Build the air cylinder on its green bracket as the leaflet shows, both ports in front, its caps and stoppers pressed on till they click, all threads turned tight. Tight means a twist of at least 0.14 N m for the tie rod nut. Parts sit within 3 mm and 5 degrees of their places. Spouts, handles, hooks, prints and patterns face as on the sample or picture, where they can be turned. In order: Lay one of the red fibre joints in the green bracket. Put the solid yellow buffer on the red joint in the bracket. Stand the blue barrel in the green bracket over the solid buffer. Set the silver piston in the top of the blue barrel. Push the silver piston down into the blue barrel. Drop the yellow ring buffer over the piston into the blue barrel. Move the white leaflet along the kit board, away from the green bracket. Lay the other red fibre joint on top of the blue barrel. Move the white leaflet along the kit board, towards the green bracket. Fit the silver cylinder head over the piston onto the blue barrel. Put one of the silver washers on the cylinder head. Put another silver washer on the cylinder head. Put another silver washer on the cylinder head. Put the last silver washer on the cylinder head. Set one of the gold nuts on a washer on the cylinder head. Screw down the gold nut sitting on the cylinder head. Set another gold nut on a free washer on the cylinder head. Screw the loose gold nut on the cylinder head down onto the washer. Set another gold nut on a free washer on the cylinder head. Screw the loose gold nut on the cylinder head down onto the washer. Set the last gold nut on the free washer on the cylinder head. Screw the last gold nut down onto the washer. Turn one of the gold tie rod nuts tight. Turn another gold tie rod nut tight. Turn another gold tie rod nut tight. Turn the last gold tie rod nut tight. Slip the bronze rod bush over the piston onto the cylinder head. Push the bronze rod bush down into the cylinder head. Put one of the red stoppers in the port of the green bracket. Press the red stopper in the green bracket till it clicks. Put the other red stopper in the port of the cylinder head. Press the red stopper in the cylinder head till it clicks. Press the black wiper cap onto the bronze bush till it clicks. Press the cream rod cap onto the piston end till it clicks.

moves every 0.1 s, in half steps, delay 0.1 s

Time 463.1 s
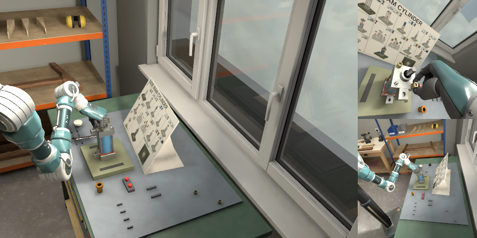C534 R429731564504600501599496510000t511536625i518558626m507545570r490542562l478541555e405716484

Rt508513496
Rt504500500i499501500
Rt502497500i499504500
Rt502496499i499505499
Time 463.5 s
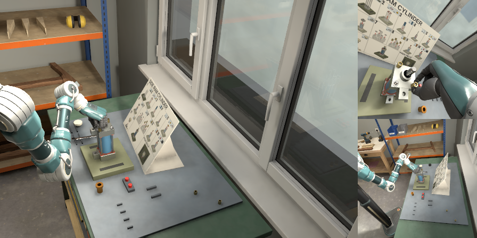C534 R429730564504600502599496510004t515534625i516560626m507545570r490542562l478541555e405716484

Rt499497499i502503499
Rt493499500i506501500
Rt489503500i510497500
Rt489506500i510494500
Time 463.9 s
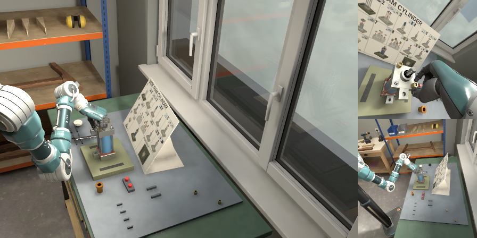C534 R429731564504600502599496510007t509532625i522562626m507545570r490542562l478541555e405716484

Rt495507500i505493500
Rt503509499i499491498
Rt509512499i495488497
Rt510511498i495489496
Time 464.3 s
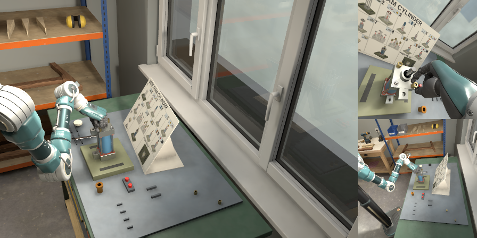C534 R429731564504600502599496510000t506541624i526555625m507545570r490542562l478541555e405716484

Rt510506499i495492497
hold
Rt510507498
Rt511509497i497491496
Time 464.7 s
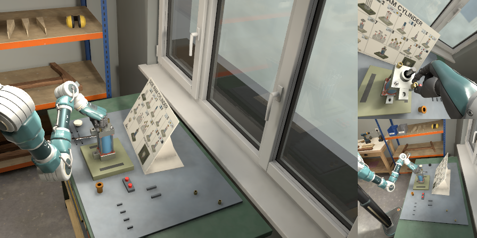C534 R429730564504600502599496510000t508539625i522556626m507545570r490542562l478541555e405716484

Ri497490496
Rt511511496i497490496
Ri497489496
hold
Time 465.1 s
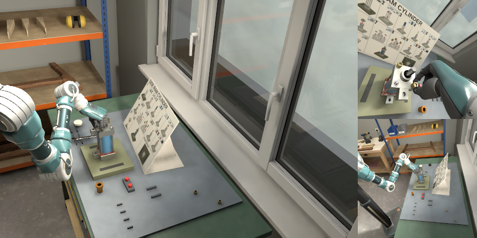C534 R429731564504600502599496510000t510537625i518558626m507545570r490542562l478541555e405716484

hold
Rt505498500i499503500
Rt504495500i499505500
Rt502496500i500505500
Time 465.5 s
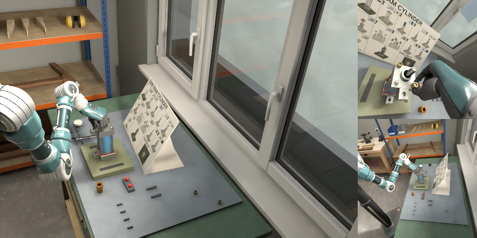C534 R429731564504600501599496510004t514534625i515561626m507545570r490542562l478541555e405716484

Rt496498500i504502500
Rt491502500i509498500
Rt489505500i511495500
R497500499t492507499i507494499
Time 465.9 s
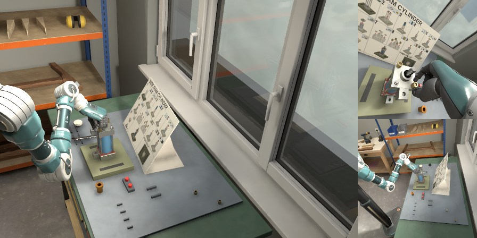C534 R429731564504600501599496510004t506534625i524561626m507545570r490542562l478541555e405716484

Rt500508499i501493498
Rt507511498i496490497
Rt510511498i494488497
Rt511506500i496491498
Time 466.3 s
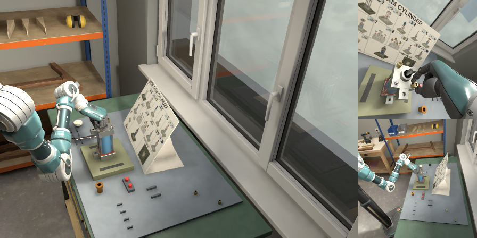C534 R429731564504600502599496510000t506542624i524556625m507545570r490542562l478541555e405716484

Rt511505499i497491497
Rt510506499i497491497
Rt510507498i497491496
Rt510507497i496490495
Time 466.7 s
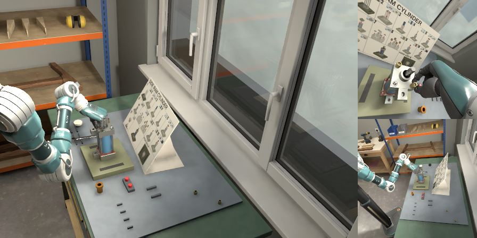C534 R430731564504600501599496509000t508541624i521556626m507545570r490542562l478541555e405716484

Rt511508497
Rt511508497i498490496
Ri499490496
hold
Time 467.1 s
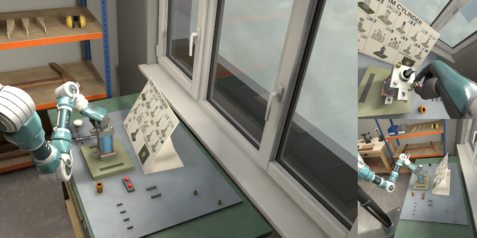C534 R430731564504600501599496509000t508541623i517557625m507545570r490542562l478541555e405716484

Rt507494501i498503500
Rt507491501i499506500
Rt506491501i499506500
Rt501495501i502503501
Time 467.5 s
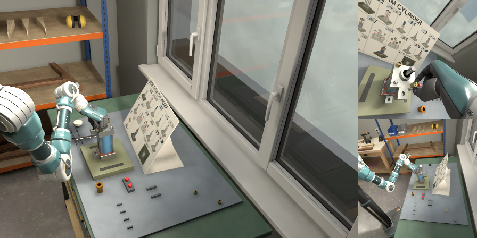C534 R429731564504600501599496510005t515533624i515562625m507545570r490542562l478541555e405716484

Rt493500500i507500500
Rt489504500i511496500
Rt490506500i509495500
Rt497507500i504493500
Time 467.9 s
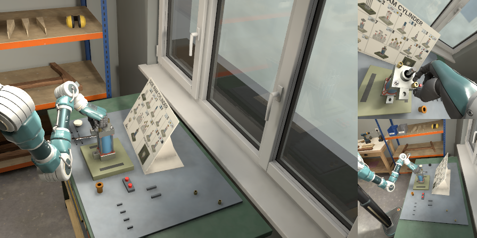C534 R429731564504600502599496510003t504535624i526560626m507545570r490542562l478541555e405716484

Rt505510499i498491498
Rt510512498i495488496
Rt511507499i495491497
hold
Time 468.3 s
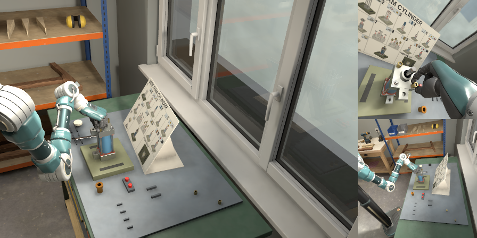C534 R429731564504600501599496510000t506541624i525556626m507545570r490542562l478541555e405716484

Rt510506499i496491497
Rt510507498
Ri497490496
Rt510508497i497490496
Ri497490496
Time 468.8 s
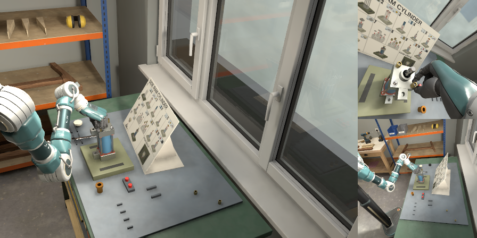C534 R429731564504600501599496509000t508540624i521557626m507545570r490542562l478541555e405716484

Rt511509497i497489496
Rt511509497
Rt508509497
Rt507503499i500495498
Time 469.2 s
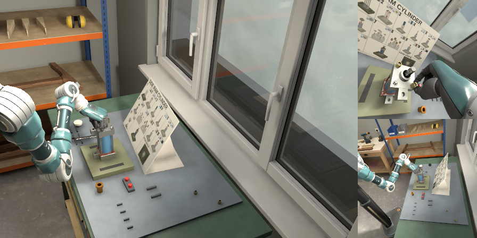C534 R430731563504600501599496509000t509540623i516557626m507545570r490542562l478541555e405716484

Rt506494500i500503499
Rt506491501i499506500
hold
Ri500503500
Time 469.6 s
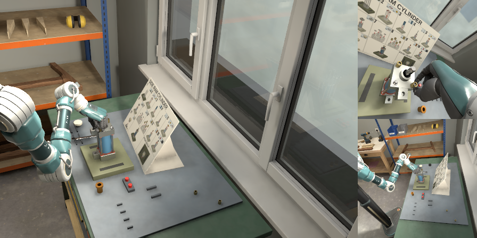C534 R429731564504600502599496510005t514533624i515562625m507545570r490542562l478541555e405716484

hold
Rt500499500
Rt500499500
Rm499499503r500500502l500500501
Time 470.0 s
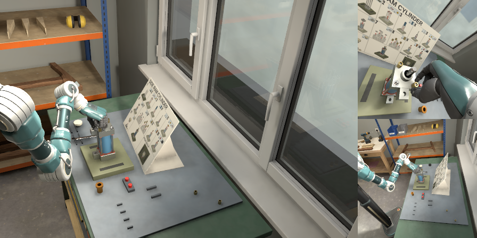C534 R429731564504600502599496510008t515532624i516563625m507545570r490542562l478541555e405716484

Rm499499504r500498504l501498503
Rt500497500i500502500
Rr500500502l501499503
R497500499i499501500r500500501
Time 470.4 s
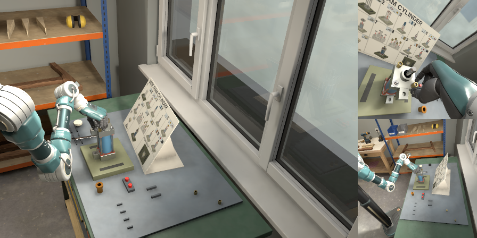C534 R429731564504600501599496510010t515530624i516564625m506544573r490540566l479539558e405716484

Rl500500501
Rm500499501
R497500499
hold
R497502499
hold
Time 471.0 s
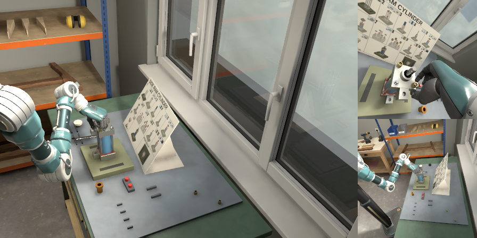C534 R429731564504600502599496510011t515528624i515565625m506543575r490540566l479539559e405716484

hold
R497500499
hold
R497502499
hold
hold
R497502499
hold
R497498499
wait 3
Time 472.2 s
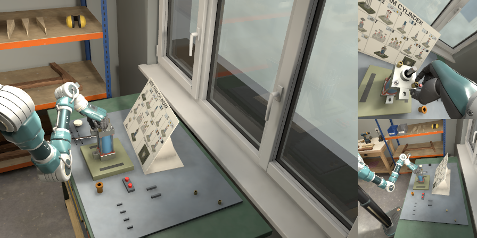C534 R429731564504600501599496510011t515528624i515565625m506543575r490540566l479539559e405716484

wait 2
Rt500502500i500497500
R496500499t500504500i501495500
hold
Rt500504500i501495500
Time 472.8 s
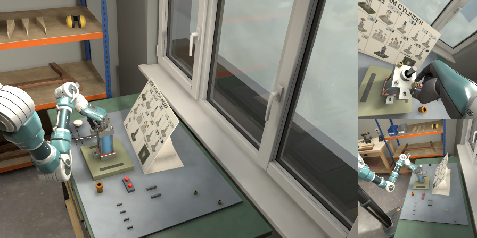C534 R429731564504600502599496510006t515531624i516561625m506543575r490540566l479539559e404716484

Rt500503500i500495500
Rt500503500i500495500
Rt500503500i500500499
R497502499t500502499i501495498m500500499r500500499
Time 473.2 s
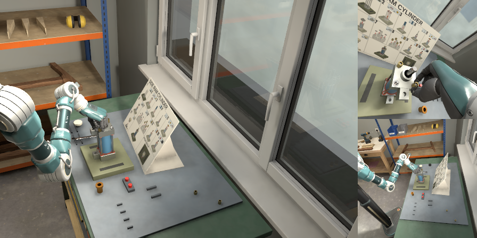C534 R429731564504600502599495510003t515534624i516560626m506543575r490540566l479539559e405716484

Rt501507498i502490497m500500497r500500498l500501498
Rt501511496i502485495r500500497l501500497
Rm500500497r500500497l501500497
R496502499t501511496m500500497r500500497l501500498
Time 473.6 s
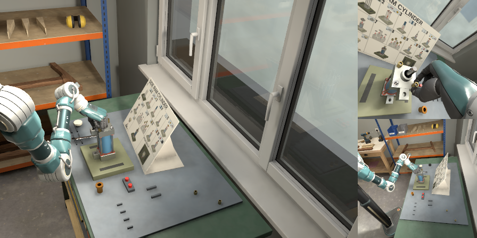C534 R429731564504600502599495510001t515534624i516558625m506543571r490540563l479539556e405716484

Rm500500497r500500497l500500498
R497502499m500500497r500500497l500500498
Rm500500497r500500497l500500498
hold
Rm500500497r500501497l500501498
hold
R496504499m500500497
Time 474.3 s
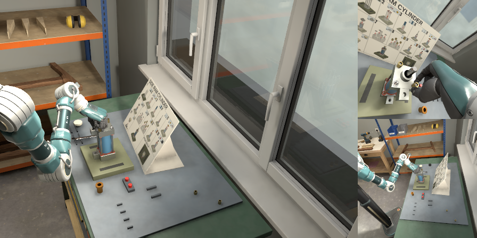C534 R429732564504600502599495510001t515534624i516557625m506544566r491540558l479540553e405716484

Rr499501499l500501499
R497502499
Rm500501499r499501499l500501499
hold
hold
Rr500502499
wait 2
R497500499t501508498i501491497
Rt500502499i500497499r500499500
Rt500499500i500501500
Rt500499500i500502500
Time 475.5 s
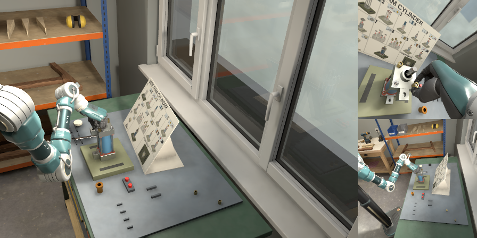C534 R429731564504600502599496510004t514532624i516558625m506545563r490542556l478541551e405716484

Rt500498500i500502500
Rt500498500i499503500
hold
Rt501500500
Rt500501500
Rt500501500i499502500
hold
hold
R497498499
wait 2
R497496499i500501500m500500502r500500501l500499501
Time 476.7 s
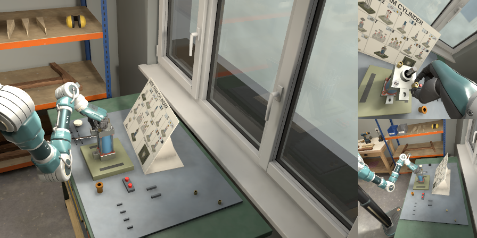C534 R429732564504600501599496510007t515531624i515562625m506545563r490542556l478541551e405716484

Rr500499502
Rt500499500i500501500m500499505l501498503
Rm500500504r500499505l501499505
Rm500501504
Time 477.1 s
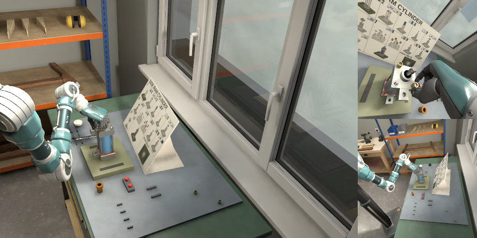C534 R429731564504600502599496510008t515531624i515563625m506544568r490541559l479539554e405716484

R497500499499488498500i500501500m500501504l500500502
R497500499499468498500t501499500m500500502r500500502l500500502
R497500499499456498500m500500502r500500502
R497500499497452499500t500499501m500500502r500500502
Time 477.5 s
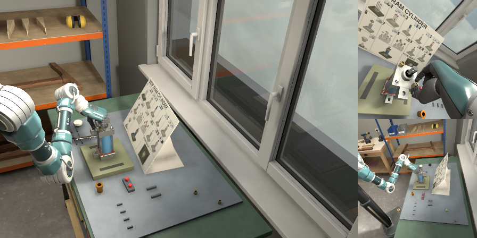C534 R429731564505600502596495528010t515530624i516564625m507545571r490541563l478539557e408717480

R497498499497450499500r500500502l500500502
R497500499497450499500r500500502
R497500499497452499500m500499501
R497498499497452499500l501500501
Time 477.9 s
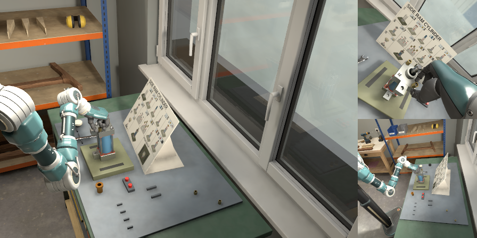C534 R430731564505600501580496560010t515529625i515564625m507544573r490541565l478539559e416717473

R496498499500450500500m500499501
R496500499500450500500i500500501m500500501
R494500500498450501500r500499501
R496500501500500500500
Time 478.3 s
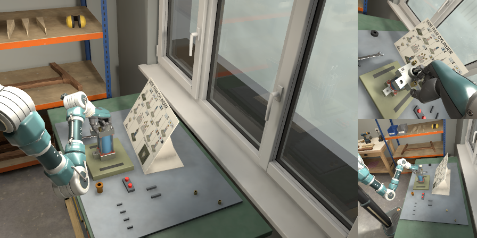C534 R430731564504600502555496584009t515529625i515562625m507544574r490540566l479539560e425715467

hold
hold
Ri499503500
hold
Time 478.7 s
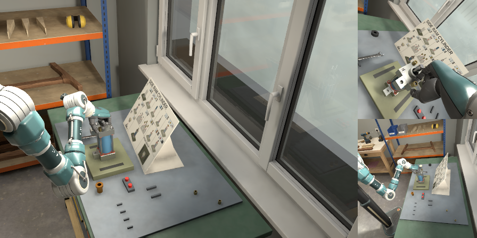C534 R430731564505600502561496579009t515529625i515562625m507544574r490540566l479539560e422716468

Ri499504500
R498500501500512500500
R498498501500526500500
R496498501503538501500i499504501e476502523
R496500499503542501500e492496526
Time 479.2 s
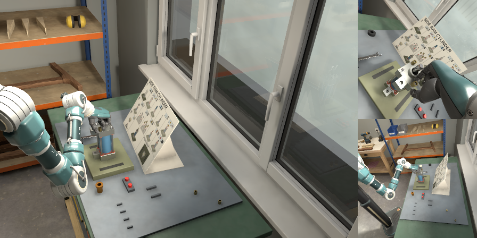C534 R430731564504600502570496571010t515529625i515564625m507544574r490540566l479539560e419717471

R497500499502542499500
R499498498500540500500i500499500
R497498499500530500500i500498500
R497498499500514500500
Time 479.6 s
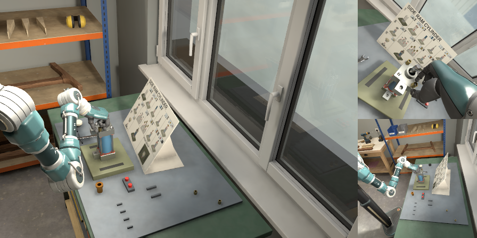C534 R430731564505600502587495548011t515529625i515566626m507544574r490540566l479539560e415717476

hold
hold
R497500499
Re506498500
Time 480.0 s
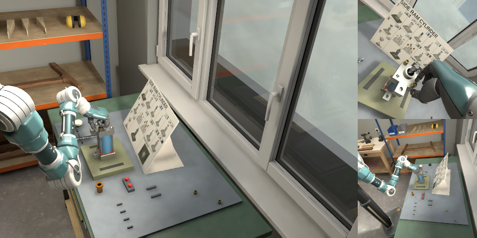C534 R430731564505600501589495545010t515529625i515565626m507544574r490540566l479539560e415717476

Rt500505500i501495500
Rt500506500i501493500
Rt500506500i501493500
Rt500501499i501493499
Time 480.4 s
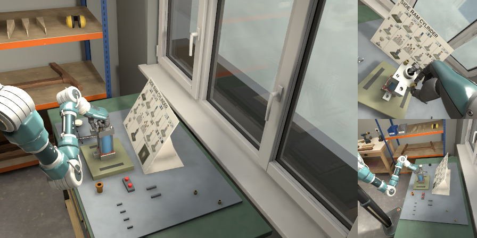C534 R430731564505600501589495545004t515533625i516559626m507544574r490540566l479539560e415716476

Rt500503499
R497500499t501508498i501493498r500500499l500500499
R497502499t501513497i502489496m500500497r500500497l500500497
Rt501516495i502486494
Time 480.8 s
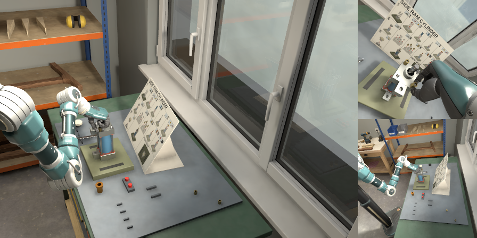C534 R430731564505600501589495545002t515533625i516557626m507544574r490540566l479539559e415716476

R497504499t502515495m500500497r500500497l501500497
Ri502487495m500500497r500500497l501501497
Rm500500497r500500497
Rm500500497r500500497l500500498
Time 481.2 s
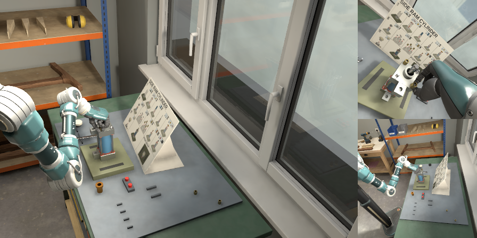C534 R430731564505600502589495545000t511537624i516555625m507544570r490540562l479540555e416716476

R496504499m500500497r500500497l500500498
hold
Rm500500497r500501498l500501498
hold
Rm500500497r500501499
R496502499
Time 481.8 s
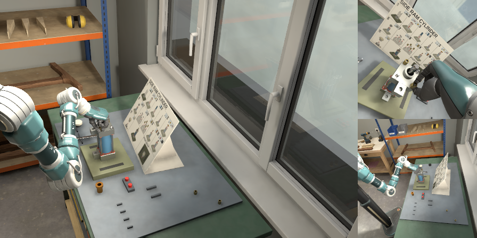C534 R430731564505600502589495545000t511537624i516555625m507544564r491541557l479541552e416716476

Rm500501498r499501499l500501499
R497504499
hold
R495502498r500502499
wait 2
R495502498500502500500
R497502497500510500500
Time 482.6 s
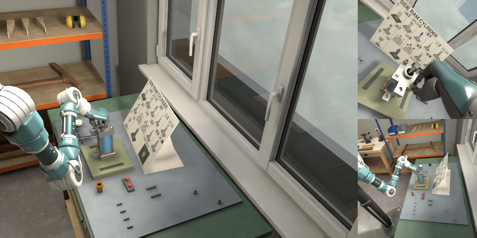C534 R430731564505600502589495545000t511537624i516554625m507545562r490543556l478542551e416716475

R497504497501520502500
R496504499501524502500
R496502499500524500500
R497502499500522500500
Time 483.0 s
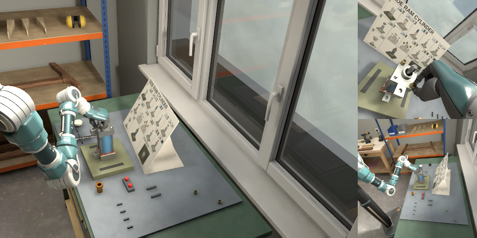C534 R431732563505600502594495533000t511538623i516554625m507545562r490543556l478542551e412716478

R497502499500524500500
R497502499501524502500
R496502501501524502500
R496502499502522499500
